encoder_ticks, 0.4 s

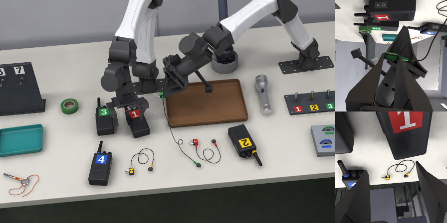R joints -27 -21 135 43 75 -31, 280 -388 69, 46 5 -89, -12 99 0, 75. L joints 67 32 75 18 70 -22, 247 -255 140, -2 -84 -54, 99 -10 12, 22. Camera 1565 -390 1406, -70 7 -72, 15 99 -5
1740,1804,3584,2535,2903,1699,75,2812,2414,2906,2251,2843,1799,22

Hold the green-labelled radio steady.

1548,1911,3501,2578,2895,1584,75,2860,2395,2921,2207,2897,1840,12
